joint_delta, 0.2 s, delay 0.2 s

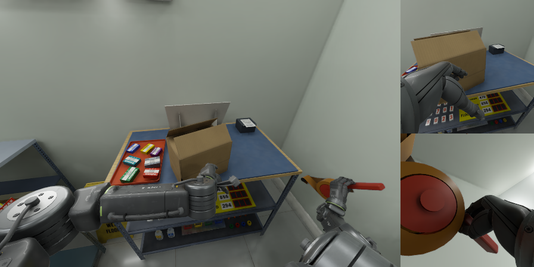R joints -9 47 18 24 -110 -62 119, 171 -849 883, -23 -97 5, 74 -14 66, 16, tips 12 24 105, 19 52 105, 3 53 105, -11 53 102, -23 51 92. L joints 82 -5 -95 107 27 -72 124, 385 -257 1035, 2 -60 -80, -98 14 -14, 81, tips 13 11 103, 18 -87 105, 3 -90 105, -11 -90 102, -24 -88 86. Torso joints 752. Base. Head -27 33. Camera 132 -46 1442, 74 -38 -55, -46 -89 0

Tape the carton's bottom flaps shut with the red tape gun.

R347483703811554684325484t503537481i498485494m499495499r500497499l501495498 L560560549468563601387500i500498499m500500500r500500500l500500500 T502 B500500500
